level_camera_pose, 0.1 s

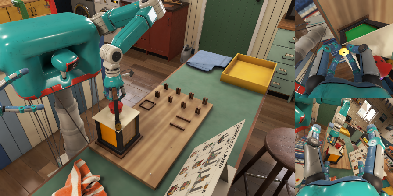R -340 354 499, 71 7 70, 66 26 -70, 126, tips 0 -73 123, 72 0 123, 0 72 123, -72 0 123. L -135 570 745, 0 100 -7, 97 -2 -22, 21, tips 0 18 123, 17 0 123, 0 -16 123, -16 0 124. Camera 1628, 1 60 80, 100 -2 0
R415589375571507570566526430126t500500500i500500500m500500500r500500500 L466643436500600493597498478021t500500500i500500500m500500500r500500500

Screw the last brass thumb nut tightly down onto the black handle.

L466643436500600493596498471002t500467475i459500460m500541461r541500460
